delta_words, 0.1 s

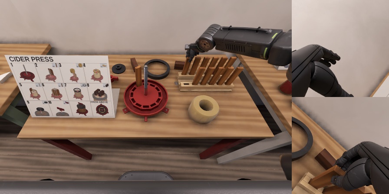R 233 435 557, 0 100 0, 0 0 100, 8, tips 12 29 105, 21 49 106, 5 50 105, -8 33 53, -18 33 48. L -404 166 324, 27 79 56, -34 62 -71, 81, tips 13 10 103, 18 -89 104, 3 -90 105, -11 -90 102, -24 -88 86. Base. Head 0 54. Camera 585, 0 82 58, 100 0 0

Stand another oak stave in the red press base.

R up 8 close 8t501512496i499494498m500495498r500500498l500500498 L right 0 B500500500
